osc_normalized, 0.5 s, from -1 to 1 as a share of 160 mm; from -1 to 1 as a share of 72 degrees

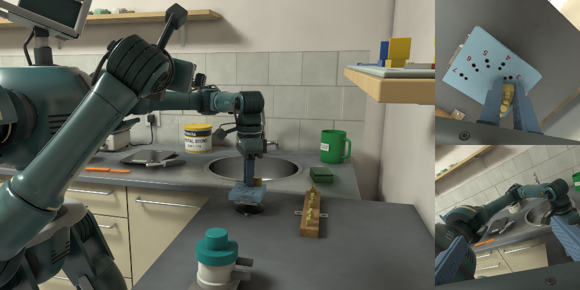R 387 -60 365, -32 95 -7, 93 29 -23, 110. L 442 260 73, 0 0 -100, -50 87 0, 15. Base. Camera 722 -662 384, -36 91 -22, 93 37 -1

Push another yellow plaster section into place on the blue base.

[0.000, 0.000, 0.000, 0.000, 0.000, 0.000, -1.00, 0.000, 0.000, 0.000, 0.000, 0.000, 0.000, 0.55, 0.000, 0.000, 0.000]
